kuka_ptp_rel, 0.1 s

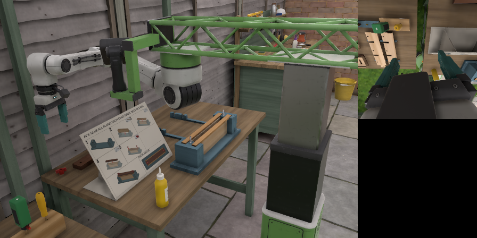R joints 18 101 -77 118 106 -96 90, 716 265 342, 0 0 -100, 21 -98 0, 94. Torso joints 462. Base. Camera -242 918 800, 50 -77 -39, -85 -53 -4

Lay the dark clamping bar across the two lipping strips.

PTP_REL {A1 3.62, A2 -1.05, A3 -0.69, A4 1.18, A5 -1.12, A6 0.48, A7 2.49}
